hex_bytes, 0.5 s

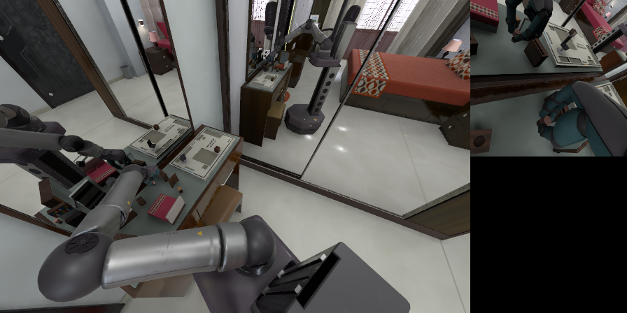R -425 689 440, 1 100 -1, -31 1 95, 8, tips 15 32 124, 24 54 125, 6 57 125, -10 41 57, -22 42 51. Base. Head -38 48. Camera 775, 0 75 67, 100 0 0

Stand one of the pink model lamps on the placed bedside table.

3159A866583D7744AAFFF8008008008008008008008008008058167F6800800800800800800800800
